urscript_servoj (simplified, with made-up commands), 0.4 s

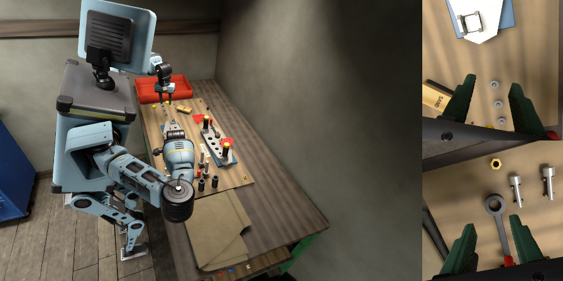R joints 116 59 -100 142 -93 85 -96, 312 -223 100, 0 0 -100, 2 100 0, 41. L joints 121 67 -93 130 -83 92 -50, 370 282 160, 0 -1 -100, -92 40 -1, 42. Torso joints 451. Base. Camera 164 -874 903, 32 67 -67, 93 -35 9
right: servoj([2.0197, 1.0359, -1.7420, 2.4832, -1.6296, 1.4760, -1.6785])
right: rq_move(159)
left: servoj([2.1067, 1.1617, -1.6206, 2.2739, -1.4545, 1.5975, -0.8662])
left: rq_move(158)
set_torso([0.451])
set_base([0.000, 0.000, 0.0000])

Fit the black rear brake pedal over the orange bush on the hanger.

right: servoj([2.0278, 1.0128, -1.7833, 2.4925, -1.6569, 1.4473, -1.6453])
left: servoj([2.1280, 1.3759, -1.5609, 2.1754, -1.4332, 1.7064, -1.4320])
set_torso([0.450])
set_base([0.000, 0.000, -0.0001])
